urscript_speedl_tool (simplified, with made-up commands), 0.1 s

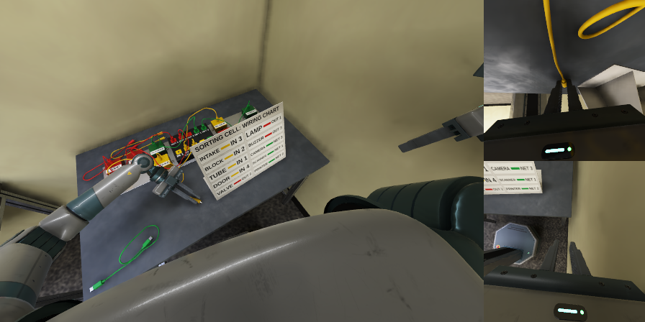R 493 379 286, -10 97 23, 92 0 40, 28. L -207 704 231, 67 67 -31, 42 0 91, 13. Base. Head -19 58. Camera 1525, 0 85 52, 100 0 0

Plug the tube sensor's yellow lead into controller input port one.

right: speedl(in_tool([0.000, 0.000, 0.000, 0.00, 0.00, 0.00]), a=5)
right: rq_move(200)
left: speedl(in_tool([-0.141, 0.019, -0.167, 0.00, 0.00, 0.00]), a=5)
left: rq_move(255)
set_base([0.000, 0.000, 0.00])
set_head([0.00, 0.00])
